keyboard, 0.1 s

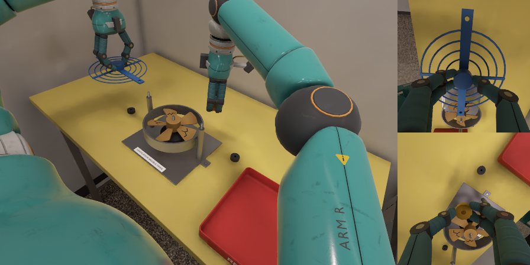R 63 339 484, 0 100 0, -6 0 -100, 21, tips 0 -21 145, 12 18 146, -12 16 146. L -225 306 622, 1 100 0, 64 -1 77, 26, tips 0 22 145, 12 -20 146, -12 -21 146. Base. Camera 488, 4 68 73, 100 -7 0

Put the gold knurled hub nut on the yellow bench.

R> d20 f7 w1 e2 x15 L> x15
